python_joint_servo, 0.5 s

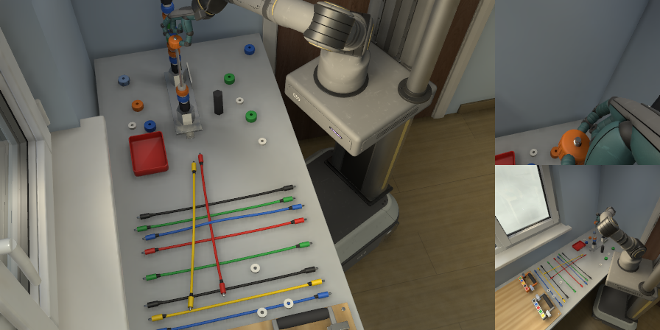R joints -36 49 -99 126 94 48 -28, 395 -291 322, 43 13 -89, 29 -96 0, 17, tips 14 18 91, 14 58 92, 5 38 52. Torso joints 576. Base. Camera 915 683 1344, -35 -45 -82, -79 61 0
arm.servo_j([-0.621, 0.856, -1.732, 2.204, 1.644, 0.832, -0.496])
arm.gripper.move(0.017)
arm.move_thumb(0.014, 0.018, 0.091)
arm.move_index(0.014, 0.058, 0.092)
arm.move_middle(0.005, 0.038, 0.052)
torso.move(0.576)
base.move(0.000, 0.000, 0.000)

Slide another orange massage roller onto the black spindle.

arm.servo_j([-0.455, 0.967, -1.397, 2.275, 2.086, 0.770, -0.814])
arm.gripper.move(0.002)
arm.move_thumb(0.014, 0.022, 0.089)
arm.move_index(0.015, 0.051, 0.090)
